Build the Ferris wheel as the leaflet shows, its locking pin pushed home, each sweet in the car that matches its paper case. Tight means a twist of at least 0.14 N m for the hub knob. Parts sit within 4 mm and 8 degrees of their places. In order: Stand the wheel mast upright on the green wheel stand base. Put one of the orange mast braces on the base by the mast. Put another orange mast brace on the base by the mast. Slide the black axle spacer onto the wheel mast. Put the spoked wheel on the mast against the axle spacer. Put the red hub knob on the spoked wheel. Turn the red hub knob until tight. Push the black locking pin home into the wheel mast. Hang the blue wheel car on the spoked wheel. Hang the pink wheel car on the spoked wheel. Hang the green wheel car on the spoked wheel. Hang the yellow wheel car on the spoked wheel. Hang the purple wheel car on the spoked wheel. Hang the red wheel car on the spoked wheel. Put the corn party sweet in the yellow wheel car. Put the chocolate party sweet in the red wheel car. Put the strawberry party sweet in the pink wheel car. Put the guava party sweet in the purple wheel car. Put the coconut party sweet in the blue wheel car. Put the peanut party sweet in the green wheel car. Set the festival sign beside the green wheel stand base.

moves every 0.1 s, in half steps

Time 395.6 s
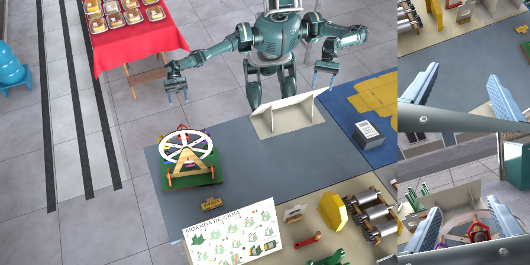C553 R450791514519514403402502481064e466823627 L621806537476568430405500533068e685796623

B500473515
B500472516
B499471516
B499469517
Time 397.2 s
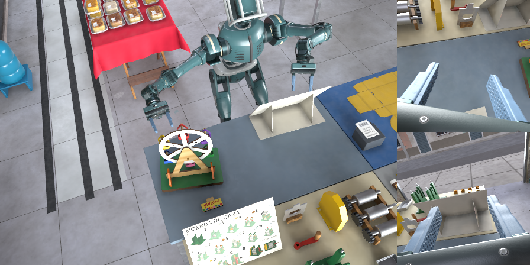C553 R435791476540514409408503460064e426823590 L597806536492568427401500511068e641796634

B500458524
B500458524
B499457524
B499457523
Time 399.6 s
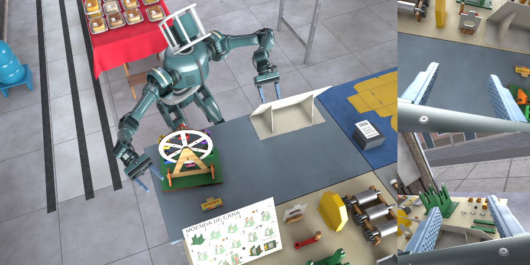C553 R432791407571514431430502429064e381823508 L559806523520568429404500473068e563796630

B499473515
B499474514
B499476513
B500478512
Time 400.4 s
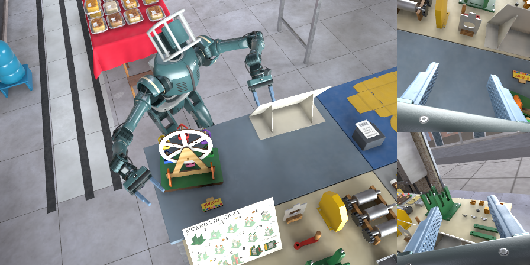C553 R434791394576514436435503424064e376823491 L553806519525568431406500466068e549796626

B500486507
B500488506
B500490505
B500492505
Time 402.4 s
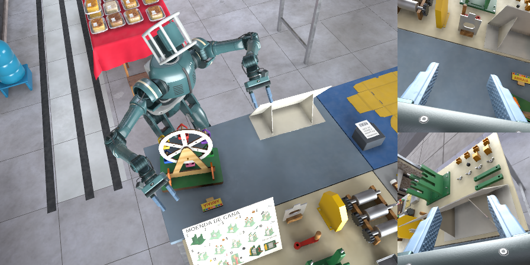C553 R444823400559551437421552469064e367826488 L550806517527568431407500463068e544796624

R529602543566532487500
R529602543568532487500
R531600545568532487500
R529598545566534489500
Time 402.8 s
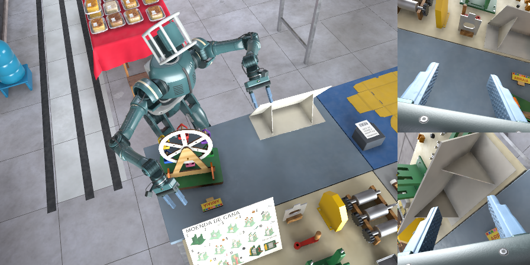C553 R450844410552573455424563515064e371829486 L550806517527568431407500463068e544795624

R531598545566534489500
R531598547566532489500
R531596547566532487500
R531596547566532489500
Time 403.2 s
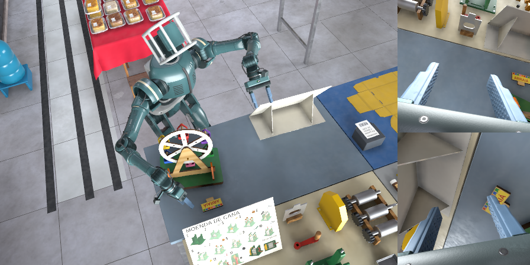C553 R457864420551584482438550560064e378834484 L550806517527568431407500463068e544795624

R533594547564532489500
R535592547564532489500
R533588545562532489500
R531578541556528489500
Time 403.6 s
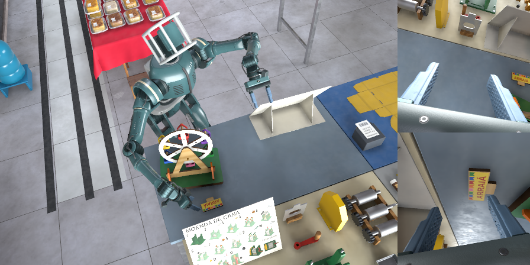C553 R464883429556582509458519588064e386841484 L550806517527568431407500463068e544795624

R525564533548524491500
R519544524534516493500
R512528516520510496500
R506514508510506500500
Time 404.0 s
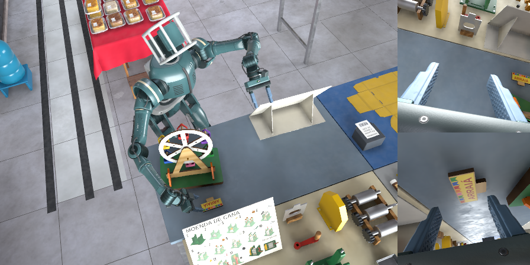C553 R468892434561576520468501595064e391847485 L550806517527568431407500463068e544795624

R500504502504502500500
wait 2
R500500500
hold
R504508502
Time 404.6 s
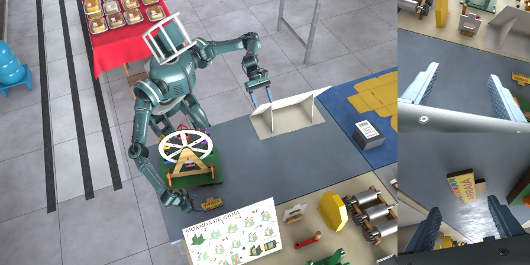C553 R467892434561576521468500595064e391847485 L550806517527568431407500463068e544796624

R508520502
R514536506
R520548508500500498500
R522550510
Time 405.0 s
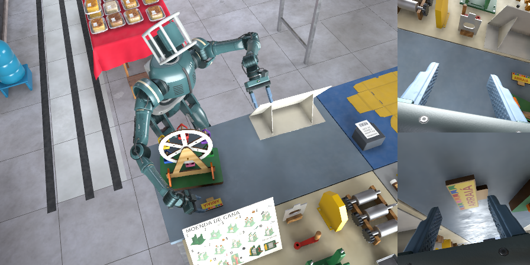C553 R470898435561576521468500595064e394849486 L550806517527568431407500463068e544796624

R520542508
R518530506
R516524506
R512516504
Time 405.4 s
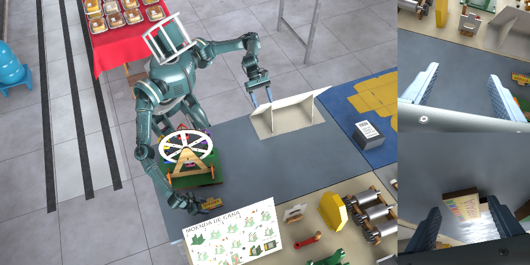C553 R474906437562576521468500595064e398852487 L550806517527568431407500463068e544795624

R506508502
hold
hold
R500500500500500498460
R500500500500500498460
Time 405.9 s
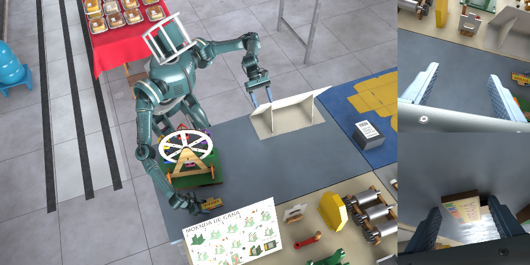C553 R475907437562576521468500595064e398853487 L550806517527568431407500463068e544796624

R500500500500500500460
R500500500500500500460
R500500500500500500460
R500500500500500500490
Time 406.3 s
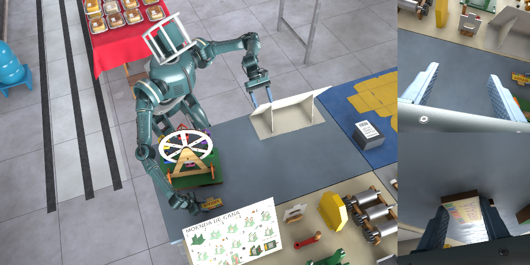C553 R475907437562576521468500595043e398853487 L550806517527568431407500463068e544796624

R500500500500500500490
R500500500500500500490
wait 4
R500486500 L486506504500502502496
R498470500 L468514509498504504500
R496450500498498496500 L442524515496506508496
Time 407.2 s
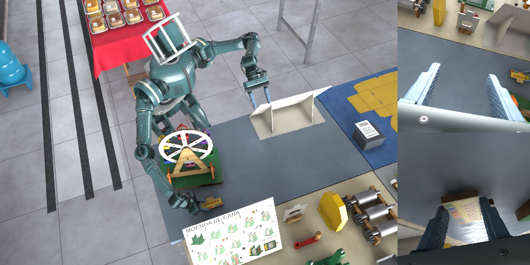C553 R475904437562576521468500595043e397852487 L547807518525568431406498465064e544796625

R494434502496492492500 L420532522494510512500
R488416504490482482500 L397540528494514514496
R482404508481472472500 L385546532494514516500
R476392513475462465500 L377550535494514518496
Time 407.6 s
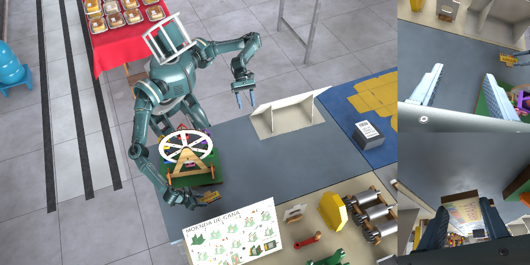C553 R472888438568570522458512590043e389848486 L528815523513566426405488473056e547800630

R472386513473456461500 L377548533492516518500e506516512
R470386515473454459500 L393544530494514514496e504514504
R472390515473456459500 L410538524496512512500e504514498
R474404513477462464500 L434526517496508510496
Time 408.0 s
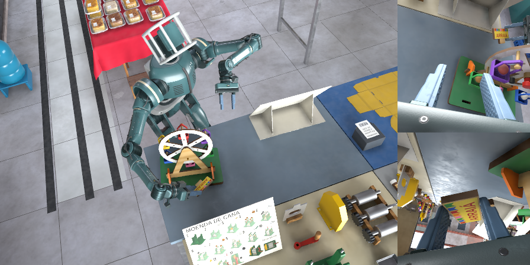C553 R466864441578553533441543568043e382844486 L505824529499564423404477482048e548804632

R478422510481468470500 L460516511498506506500
R484444506486476478500 L480508504500504504496
R492464504492486486500 L494502502500502502500
R498484502496494494500 L500500500500500500496
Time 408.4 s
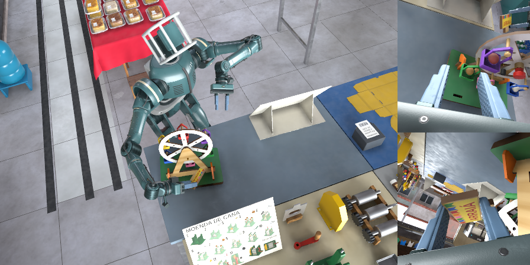C553 R462851442580544541440560552043e383841485 L499826530495563422405474485040e548805631

R498496502
L500500500500500500497
hold
B499500499
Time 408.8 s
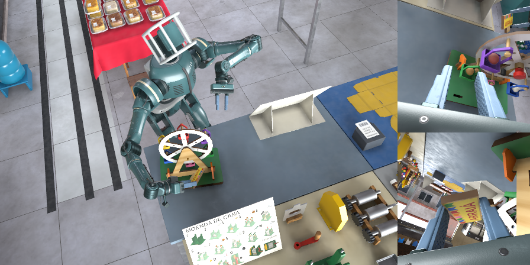C553 R462851442580544542440561551043e383841485 L500826531495562422405474485033e548805631

B496498492
B489495479
B480492464
B471490450
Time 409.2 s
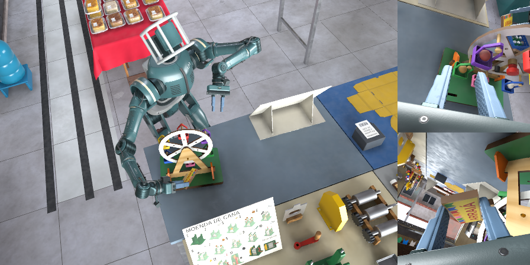C553 R449851442582544537442561554043e372841489 L491826528490563423404474491033e545805626

B465488439
B461486430
B458485425
R500500500 B457485424
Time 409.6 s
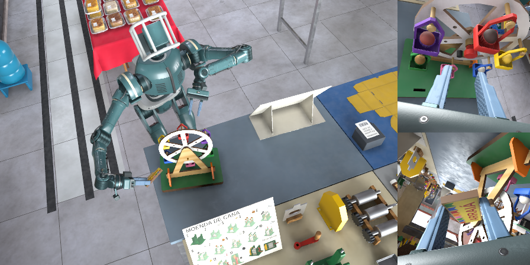C553 R401851448587544521454561565043e334841508 L459826524476563426404474509033e531805610

B459486427
L502500500 B462487433
B467489441
B473491452
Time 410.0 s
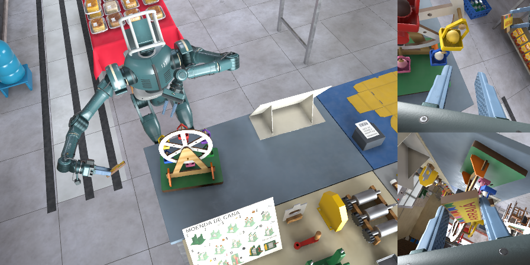C553 R354851463590544503468561572043e301841536 L425826526462563432408474528033e513805596

B482493466
B490496481
hold
hold
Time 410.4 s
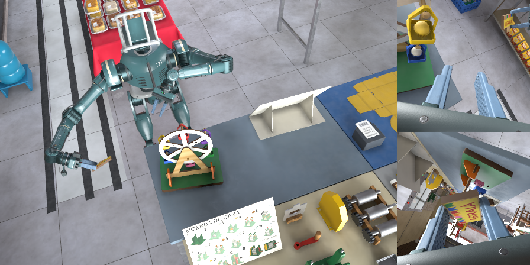C553 R339851470590544497473561574043e291841546 L415826529457563435410474534033e507805592

hold
hold
hold
hold
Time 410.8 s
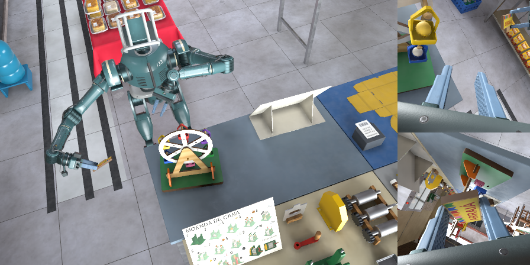C553 R340851470590544497472561574043e291841546 L415826528457562435410474534033e507805592

hold
R512496508496496498500 L498498502
R528492515492492496500 L498498504
R551484529488486494500 L498498504
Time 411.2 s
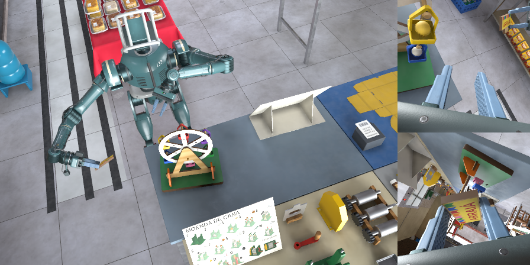C553 R343850472590543499471564571043e291842547 L415826529457562435410474534033e507805592

R569478539482482490500
R587472550476476489500
R599468558472472487500
R609466564472470485500
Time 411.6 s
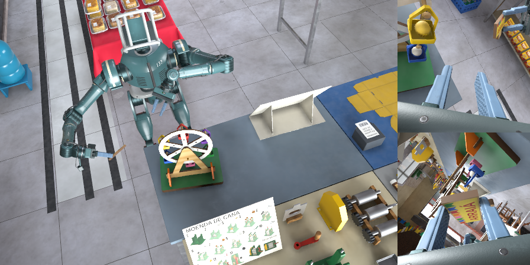C553 R362844483593536508466578553043e290845549 L415826529457562435410474534033e507805592

R611468566472470485500
R609466566470468483500
R607466564470468485500
R607466564470470485500
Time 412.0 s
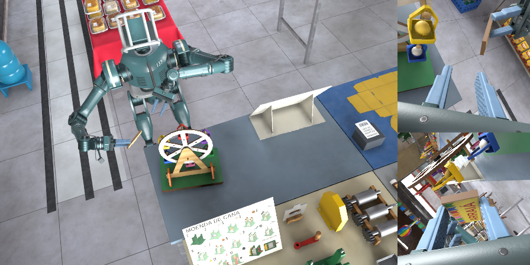C553 R384837497593529522466590527043e296850546 L415826529457562435410474534033e507805592

R603468562472472485500
R589472554476476487500
R573478544480478488500
R551484531484484492500
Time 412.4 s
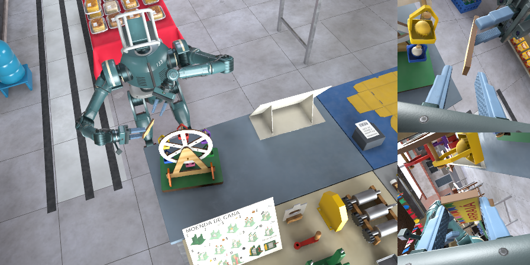C553 R400832507591525532471596507043e306853540 L415826529457562435410474534033e507805592

R532490519490492496500
R514494510496496498500
R506498504
hold
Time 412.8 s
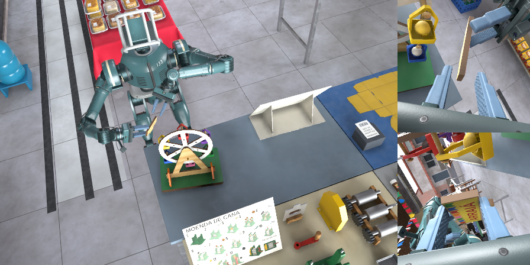C553 R405831510590525535473596501043e309854539 L415826529457562435410474534033e507805592

hold
L496506492
L492514482500498502500
L487520476
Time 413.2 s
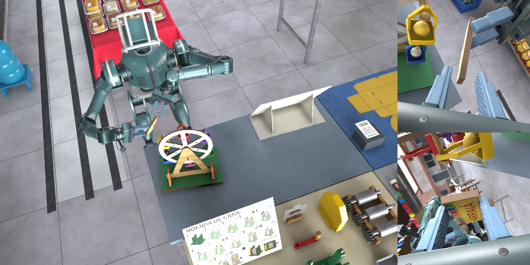C553 R405831510590525535473596501043e309854539 L414828527458562434410473533033e506806591

L485520474498500502500
L485520476
L488518478
L488516482
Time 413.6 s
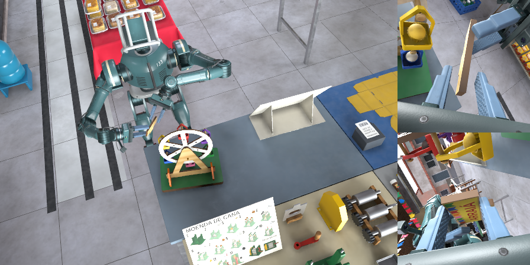C553 R405831510590525535473596502043e309854539 L411831522457562434410473534033e503808588

L490514486
L494508492
hold
hold
L500500500500500500467
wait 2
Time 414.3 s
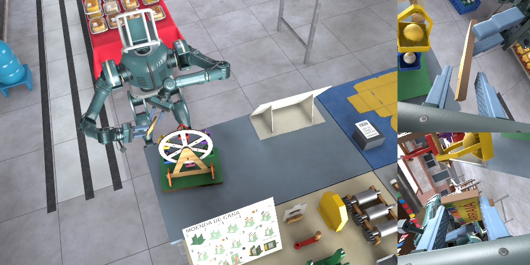C553 R405831510590525535473596502043e309854539 L410833520457561434410473534033e502809586

hold
hold
hold
hold
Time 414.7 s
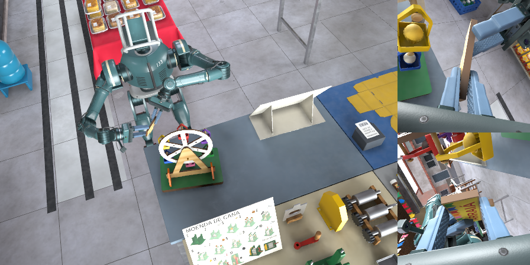C553 R405831510590525535473596502043e309854539 L410833520457562434410473534009e502809586

hold
hold
hold
R500500500500500500517
hold
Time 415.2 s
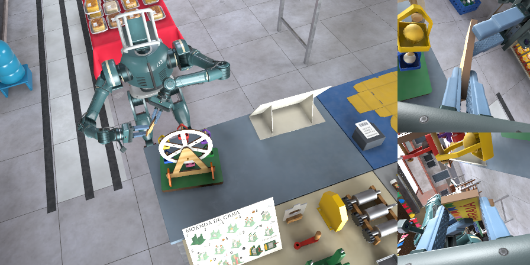C553 R405831510590525535473596502048e309854539 L410833520457562434410473534009e502809586

hold
hold
hold
hold
R494498498
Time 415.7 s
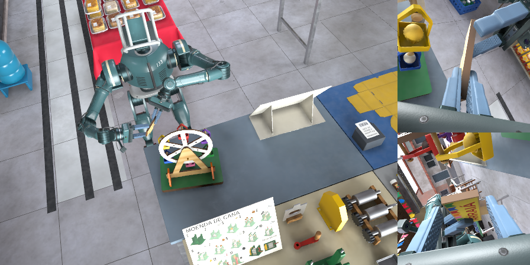C553 R405831510590525535473596502060e309854539 L410833520457562434410473534009e502809586

R482496492
R468492487
R456488483
R454486483
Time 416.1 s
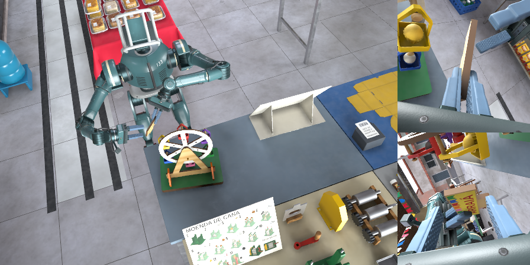C553 R397829507590525535473596501060e307852540 L410833520457562434410473534009e502809586

R462488487
R478494492 L506504502500502500500
L516512504498506498500
L532526507496516496500
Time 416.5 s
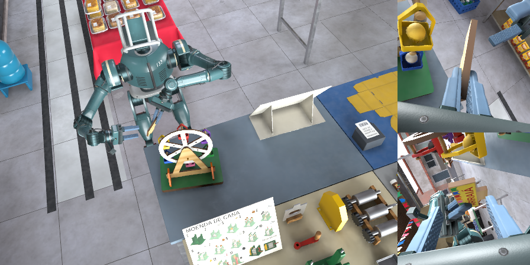C553 R393827505590525535473596501060e305851540 L412835521456561435411474537009e503810587

L550540509494524492500
L570554512492532488500
R500500500 L582564514490538486500e560538577
Re500500500 L592572514488544486500e554542581
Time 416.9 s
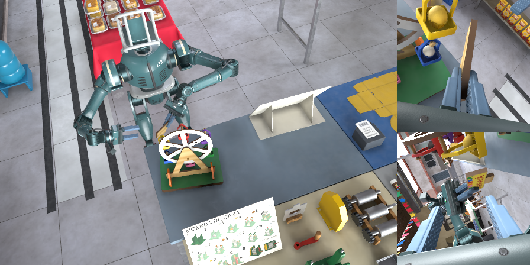C553 R393828505590525535473596501060e305851540 L427847524446562443421484559009e514818599

L592574508486544486500
L592576504488544486500
L596580502488544484500
L594578498486544484500
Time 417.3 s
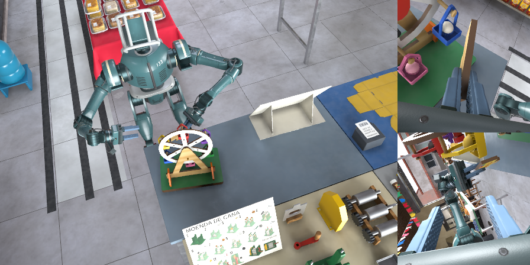C553 R393827505590525535473596501060e305851540 L447863525436563456442497581009e520828612

L596582494486544484500
L594582488488544484500
L592580484488544484500
L584574484488540486500
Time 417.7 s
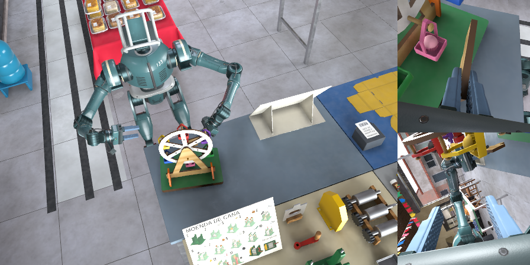C553 R393828505590525535473596501060e305851540 L466879523431567472470509595009e519837612

L574566484490534488500
L558550487492524490500
L540534491494516494500
R500500500 L524520495496510496500
